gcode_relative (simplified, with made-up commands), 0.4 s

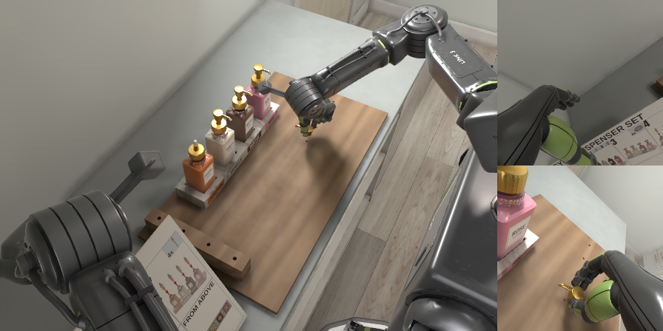R 443 -321 61, -1 0 -100, 5 -100 0, 18, tips 15 30 125, 24 62 125, 6 63 125, -10 40 58, -21 40 53. L 467 355 411, 0 0 -100, -100 0 0, 96, tips 15 12 123, 21 -106 124, 4 -106 125, -13 -107 122, -28 -104 102. Base. Camera 158 455 920, 32 -54 -78, -86 -51 -1

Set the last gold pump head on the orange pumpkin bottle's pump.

T1 G91 G1 X5.0 Y17.7 Z19.5 A0.5 B0.0 C13.0 S3.5
T1 M100 (ring) -0.9 0.7 -1.7
T1 M100 (little) -0.3 0.9 -1.7
